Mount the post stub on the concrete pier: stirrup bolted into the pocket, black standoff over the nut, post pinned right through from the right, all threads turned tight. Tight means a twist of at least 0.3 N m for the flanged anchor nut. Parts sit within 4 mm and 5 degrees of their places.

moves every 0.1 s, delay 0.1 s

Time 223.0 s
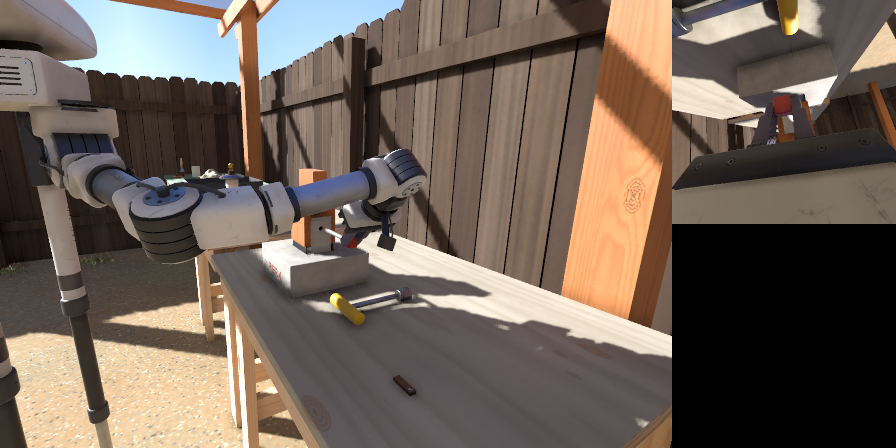C513 R506551431466570563412500453021e442526364

hold
hold
R498501503
R496501507
R495501509
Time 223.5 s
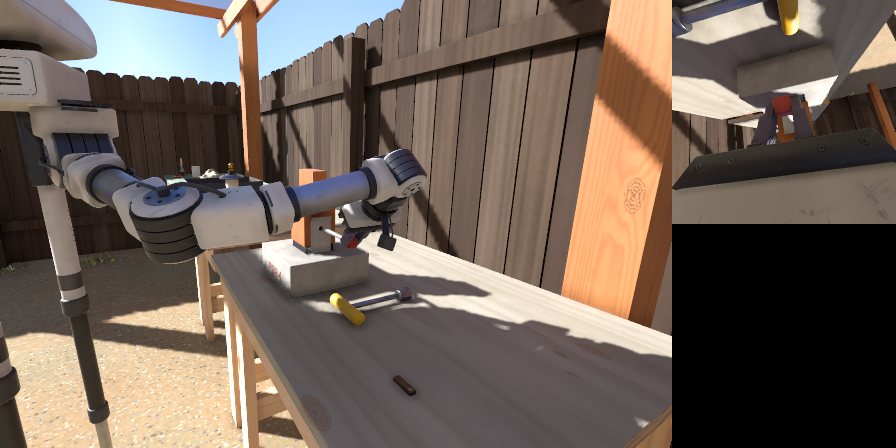C513 R506552431466570563412500452021e442526364

R494500510501499500500
R494500510
R494500511
R493500514
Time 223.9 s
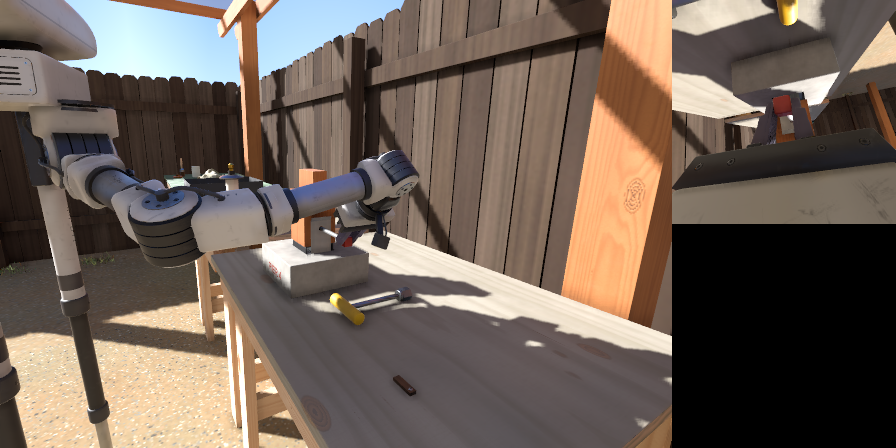C513 R504552435466570563413501452021e442527364

R491500518
R489500522
R488500524e499508502
R488499525e500508503
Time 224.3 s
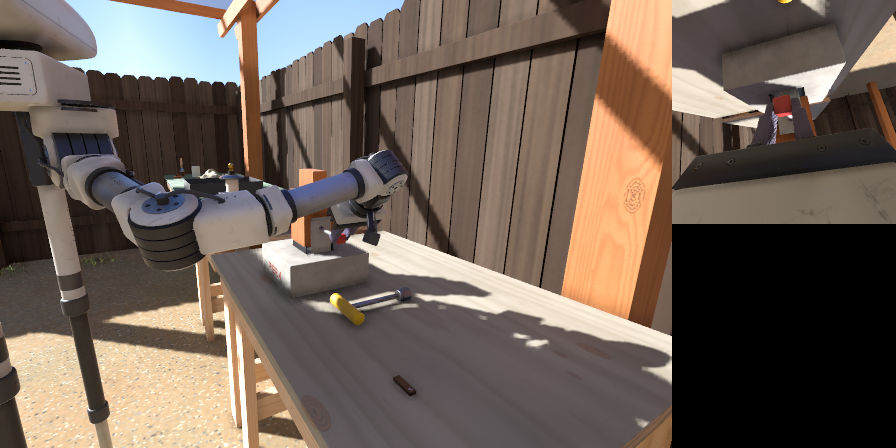C513 R500552442466570563413501452021e441528364

R488499524
R489500521
R491500517
R494500513
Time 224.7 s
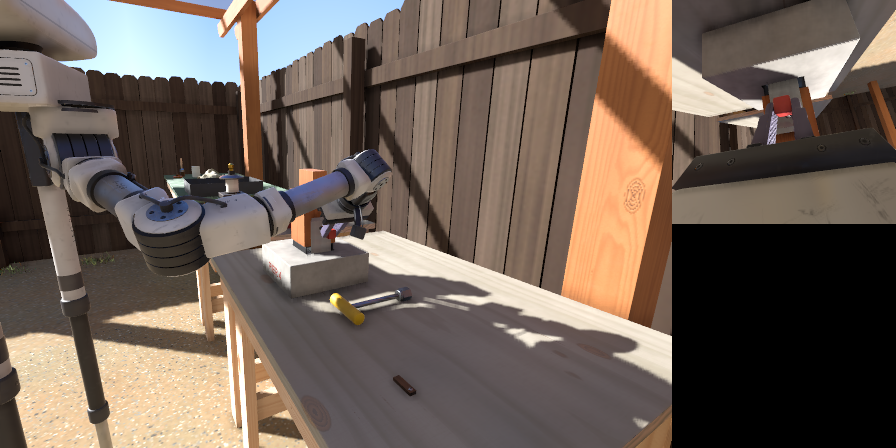C513 R494552452466570563412501452021e442531365

R495500511
R495500510
R495500509
R496500508
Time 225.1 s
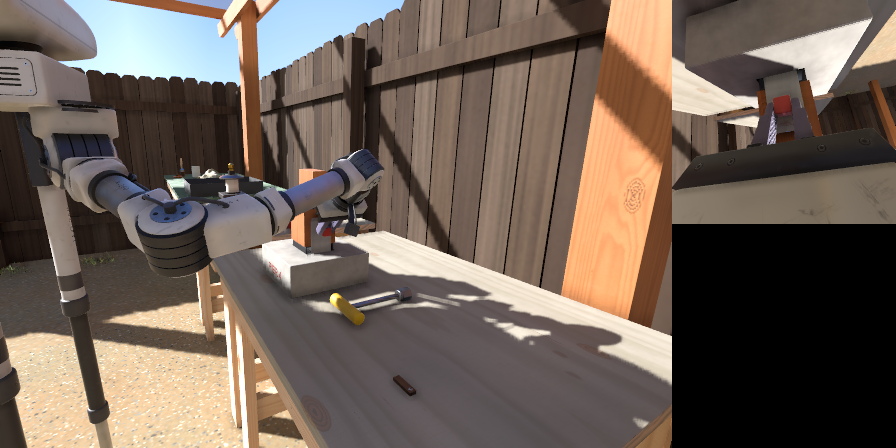C513 R492552457466570563412501452021e442531366

R496500507
hold
R499500502500500500500
hold
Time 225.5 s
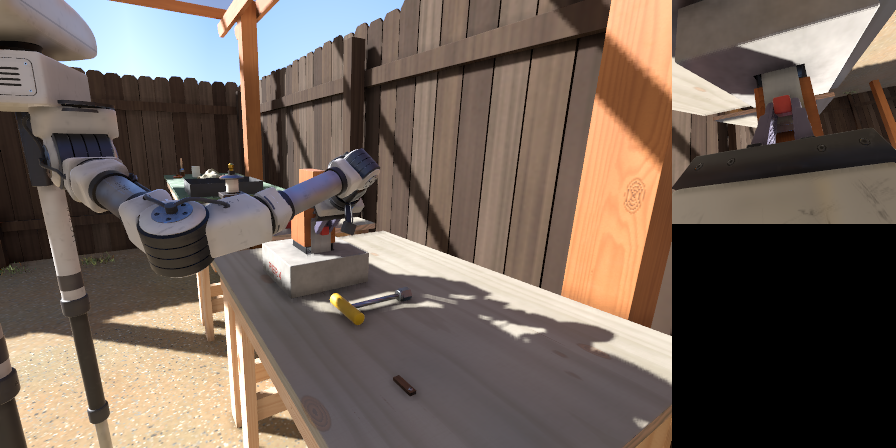C513 R491552459466570563412501452021e442531366

hold
R500500500
hold
hold
hold
R500500500
hold
hold
hold
R500500500500500500523
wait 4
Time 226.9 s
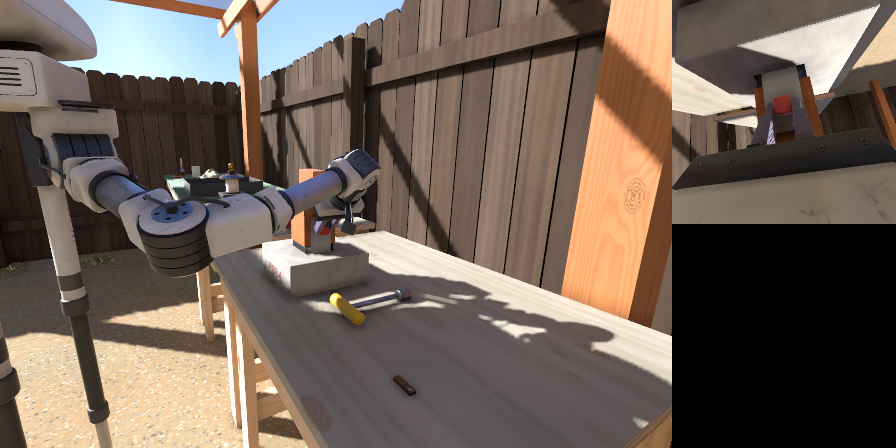C513 R491552459466570563412501452028e442531366

hold
R500500499
R502499497
R504498492
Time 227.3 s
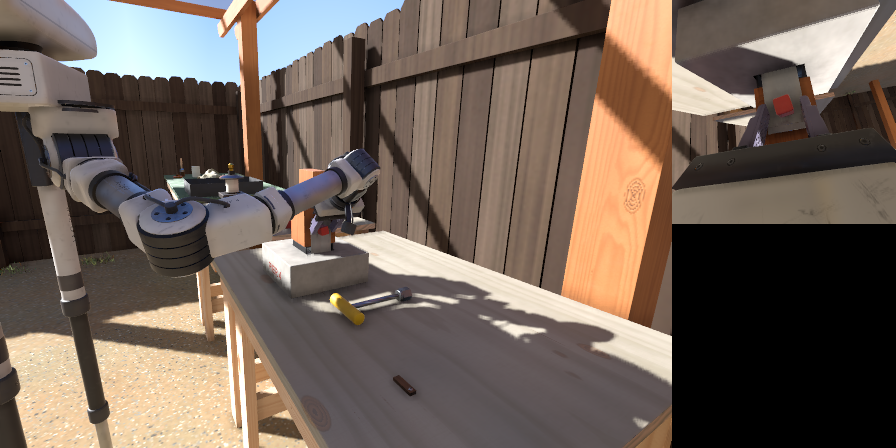C513 R491552459466570563412501452044e442531366

R509496482
R513495472
R517494465
R519493463
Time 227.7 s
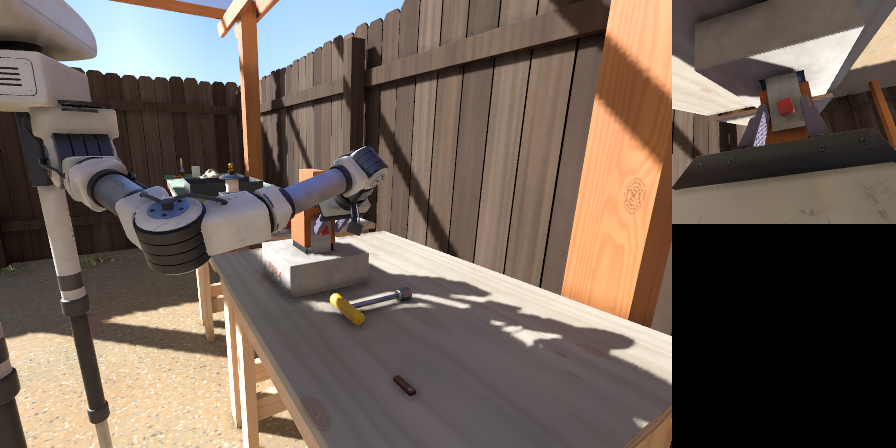C513 R494550452466570563412501452044e442530365

R518493465
R515494470
R511496479
R507497487
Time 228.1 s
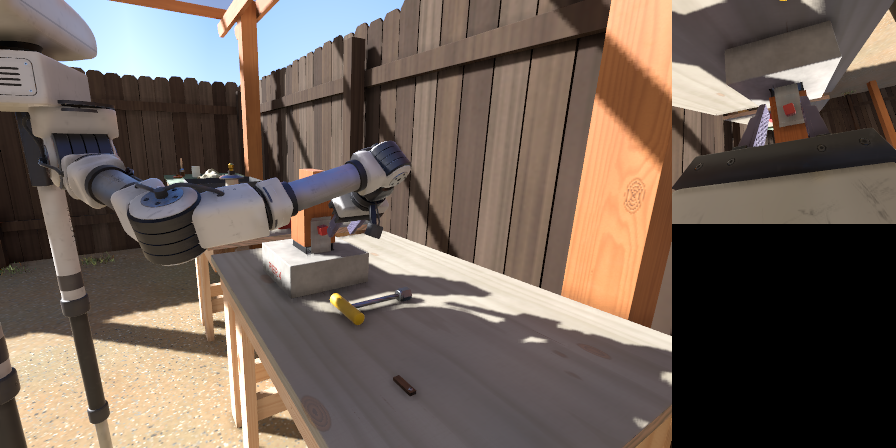C513 R502548438466570563412500452044e442526364

hold
hold
hold
hold
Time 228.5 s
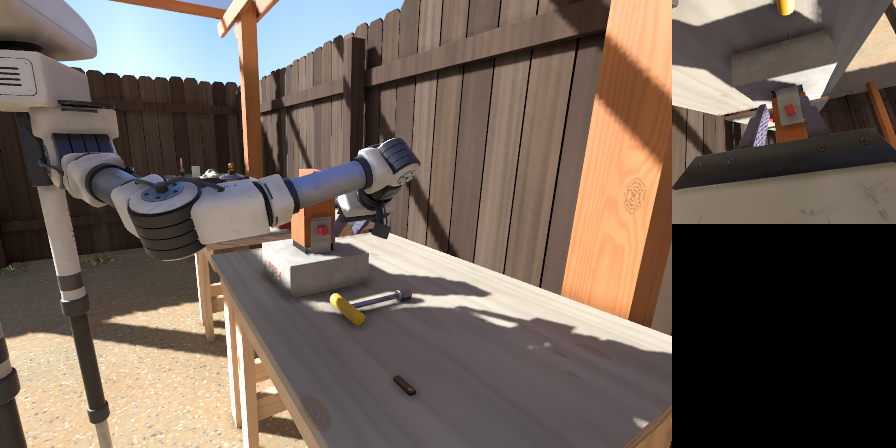C513 R504547435466570563412501452044e442524364

hold
hold
hold
hold
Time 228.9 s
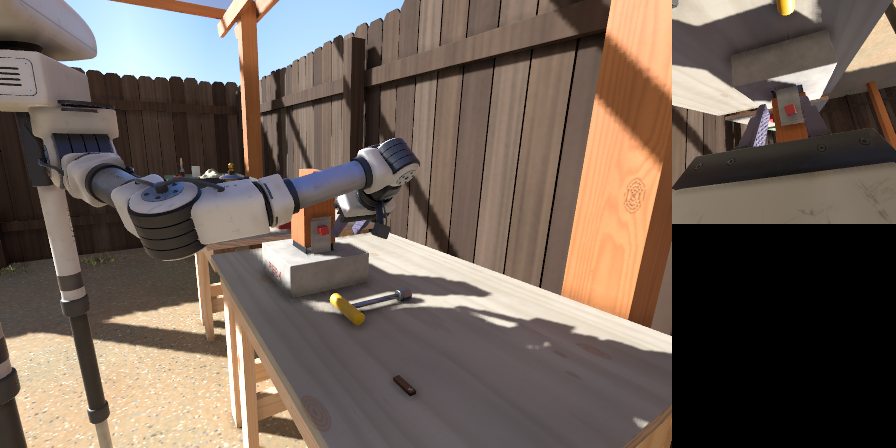C513 R504547435466570563412501452044e442524364

hold
hold
hold
hold
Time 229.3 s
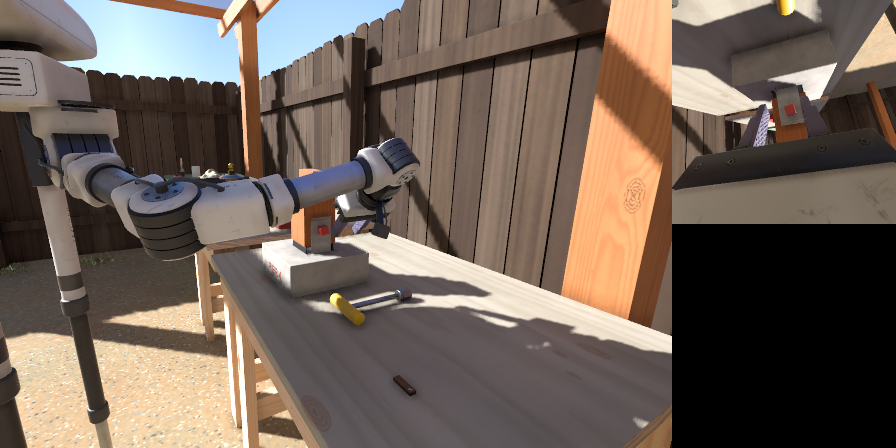C513 R504547435466570563412501452044e442524364

done
